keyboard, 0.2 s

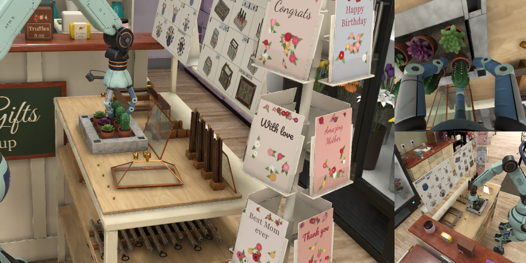R -220 685 1807, 0 100 0, 41 0 91, 54, tips 0 -35 146, 31 18 146, -30 17 147. Base. Camera 1617, 3 38 93, 100 -7 0

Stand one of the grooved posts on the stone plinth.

> r29
